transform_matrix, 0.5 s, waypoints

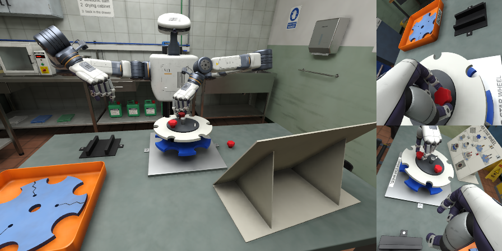R 496 -300 227, -16 6 -99, 33 94 0, 26, tips 15 19 124, 15 76 126, 6 43 74, -10 40 66, -22 39 60. L 457 1 139, 0 1 -100, -54 84 0, 16, tips 19 -25 124, 15 -68 125, 6 -43 67, -10 -40 60, -21 -40 54. Base. Camera 1157 -86 420, -89 15 -44, 15 99 3
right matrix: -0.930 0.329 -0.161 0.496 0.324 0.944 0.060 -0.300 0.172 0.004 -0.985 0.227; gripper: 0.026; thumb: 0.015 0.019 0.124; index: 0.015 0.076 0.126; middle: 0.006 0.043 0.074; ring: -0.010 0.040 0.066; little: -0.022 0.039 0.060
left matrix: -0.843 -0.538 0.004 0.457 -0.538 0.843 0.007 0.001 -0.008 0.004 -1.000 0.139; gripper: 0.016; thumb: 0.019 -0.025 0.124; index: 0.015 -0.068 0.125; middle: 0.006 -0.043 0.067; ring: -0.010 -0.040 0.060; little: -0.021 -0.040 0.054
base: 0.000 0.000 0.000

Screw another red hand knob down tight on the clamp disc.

right matrix: -0.930 0.329 -0.161 0.496 0.324 0.944 0.060 -0.300 0.172 0.003 -0.985 0.227; thumb: 0.015 0.019 0.125; ring: -0.010 0.040 0.065; little: -0.021 0.039 0.059
left matrix: -0.999 0.038 0.003 0.457 0.038 0.999 -0.001 0.000 -0.004 -0.001 -1.000 0.139; gripper: 0.001; thumb: 0.013 -0.040 0.120; index: 0.018 -0.051 0.121; middle: 0.006 -0.044 0.063; ring: -0.011 -0.042 0.057; little: -0.021 -0.041 0.052
